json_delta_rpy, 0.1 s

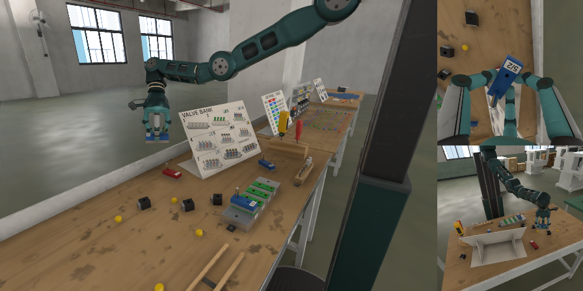R 605 181 211, 10 2 -99, 72 -69 7, 27, tips 0 -34 153, 13 8 151, -14 8 151. Base. Camera -21 733 493, 49 -78 -38, -85 -53 1

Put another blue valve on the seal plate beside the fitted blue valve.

{"arm": {"grip": 0.08}, "base": {"forward": -27.9, "left": 0.0, "turn_left": 0.0}}
